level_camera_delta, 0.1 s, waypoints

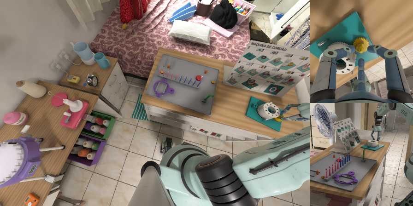R 824 634 158, 1 100 -1, -2 -1 -100, 36, tips 0 -26 146, 22 13 147, -23 13 147. Base. Camera 704, 0 93 36, 100 0 0

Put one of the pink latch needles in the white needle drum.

R493466502500500501499t500499500i500500500m500501500 B500500500
